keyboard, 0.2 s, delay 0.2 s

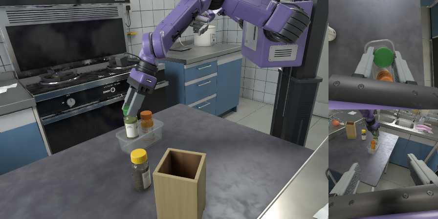R 121 70 1106, -52 27 -81, -84 -31 44, 94. L -125 261 612, -45 87 -23, -46 -1 89, 38. Camera 1138, -3 40 92, 100 7 0

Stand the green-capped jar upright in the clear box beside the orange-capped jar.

L> f11 x10
